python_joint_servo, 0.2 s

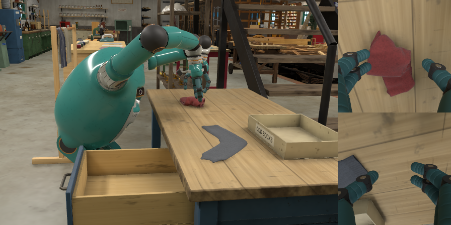R joints 153 78 -100 124 -70 77 157, 448 -155 929, 16 4 -99, -11 99 3, 51, tips 0 -35 145, 12 33 146, -12 33 146. L joints 119 67 -61 115 -65 95 -96, 421 112 915, -14 -13 -98, -98 -9 15, 81, tips 0 53 146, 12 -46 146, -12 -45 147. Torso joints 320. Base. Camera 484 -1645 1240, -11 96 -25, 99 12 2
right.servo_j([2.676, 1.362, -1.752, 2.162, -1.225, 1.349, 2.745])
right.gripper.move(0.051)
right.move_thumb(0.000, -0.035, 0.145)
right.move_index(0.012, 0.033, 0.146)
right.move_middle(-0.012, 0.033, 0.146)
left.servo_j([2.083, 1.177, -1.073, 1.999, -1.138, 1.666, -1.675])
left.gripper.move(0.081)
left.move_thumb(0.000, 0.053, 0.146)
left.move_index(0.012, -0.046, 0.146)
left.move_middle(-0.012, -0.045, 0.147)
torso.move(0.320)
base.move(0.000, 0.000, 0.000)

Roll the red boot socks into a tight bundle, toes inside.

right.move_thumb(0.000, -0.034, 0.145)
right.move_index(0.012, 0.032, 0.147)
left.servo_j([2.051, 1.227, -1.056, 1.975, -1.079, 1.636, -1.604])
left.gripper.move(0.071)
left.move_thumb(0.000, 0.046, 0.146)
left.move_index(0.012, -0.041, 0.146)
left.move_middle(-0.012, -0.041, 0.147)
